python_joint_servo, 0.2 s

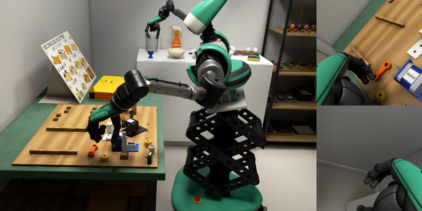R joints 127 89 -75 112 -97 93 -148, 475 -418 1053, 0 0 -100, 98 -20 0, 40, tips 15 19 125, 23 74 126, 6 74 125, -10 40 66, -22 39 60. L joints 132 99 -91 54 101 -84 -50, 367 742 929, 0 -1 -100, -100 10 0, 33, tips 15 -23 124, 24 -71 125, 6 -71 125, -10 -40 66, -21 -39 60. Torso joints 139. Base. Camera 63 1509 1378, 17 -91 -38, -98 -20 3
right.servo_j([2.218, 1.546, -1.316, 1.948, -1.689, 1.616, -2.587])
right.gripper.move(0.040)
right.move_thumb(0.015, 0.019, 0.125)
right.move_index(0.023, 0.074, 0.126)
right.move_middle(0.006, 0.074, 0.125)
right.move_ring(-0.010, 0.040, 0.066)
right.move_little(-0.022, 0.039, 0.060)
left.servo_j([2.303, 1.724, -1.594, 0.937, 1.760, -1.467, -0.878])
left.gripper.move(0.033)
left.move_thumb(0.015, -0.023, 0.124)
left.move_index(0.024, -0.071, 0.125)
left.move_middle(0.006, -0.071, 0.125)
left.move_ring(-0.010, -0.040, 0.066)
left.move_little(-0.021, -0.039, 0.060)
torso.move(0.139)
base.move(0.000, 0.000, 0.000)

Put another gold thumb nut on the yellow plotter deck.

right.servo_j([2.217, 1.547, -1.317, 1.948, -1.689, 1.615, -2.587])
right.move_thumb(0.015, 0.020, 0.125)
right.move_ring(-0.011, 0.040, 0.066)
right.move_little(-0.021, 0.039, 0.060)
left.servo_j([2.284, 1.750, -1.617, 0.966, 1.770, -1.420, -0.860])
